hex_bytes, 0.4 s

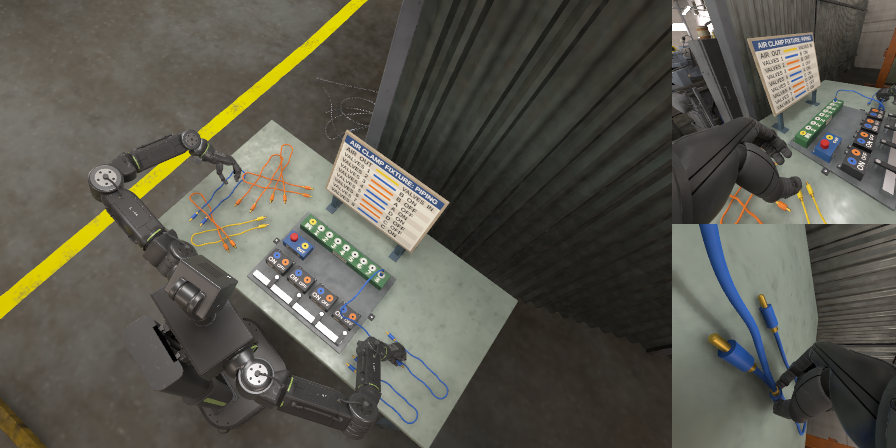R 395 1648 209, 36 81 -47, 79 0 61, 4, tips 5 25 104, 14 47 107, 6 37 56, -8 34 51, -18 33 46. L -244 1370 790, 22 82 -53, -92 0 -38, 24, tips 13 -21 104, 18 -58 105, 3 -58 105, -10 -58 102, -23 -60 92. Base. Camera 1652, 9 90 42, 100 -10 0

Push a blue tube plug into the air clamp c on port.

801802809800800800D3D82D7AD8077EE87E7F680080082E8017FF8127FC80080C800800800800800800B31800800800800800800800800800800800800800800800800800800
